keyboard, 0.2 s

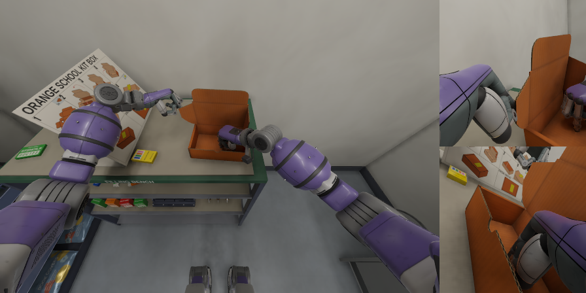R 8 481 382, -25 95 21, -73 -32 61, 0, tips 21 45 80, 17 47 124, 6 43 75, -10 40 66. L -142 358 446, 61 79 1, -53 42 -74, 0, tips 21 -44 80, 17 -49 125, 6 -44 75, -10 -40 66. Base. Head 0 52. Camera 1384, 0 79 62, 100 0 0

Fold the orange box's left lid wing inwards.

R> index -1 1 0 L> d8 f1 s14 i5 q2 l1
